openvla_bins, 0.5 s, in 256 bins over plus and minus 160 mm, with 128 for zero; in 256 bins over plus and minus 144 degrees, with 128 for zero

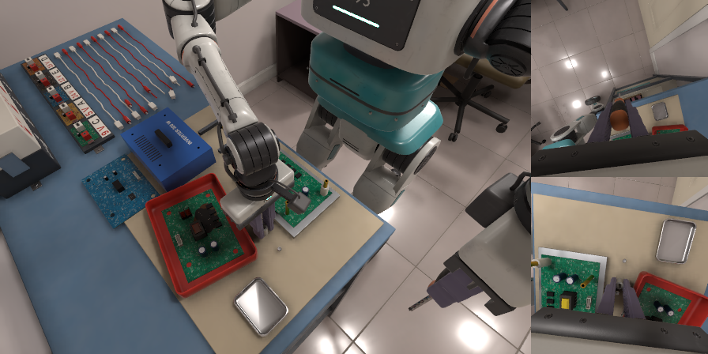R -4 108 636, 5 57 82, -74 57 -35, 16. L 213 122 342, 5 57 82, -85 46 -26, 29. Base. Camera 614, -5 -57 -82

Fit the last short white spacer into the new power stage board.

133 105 102 128 128 128 0 128 128 128 128 128 128 0 128 128 128
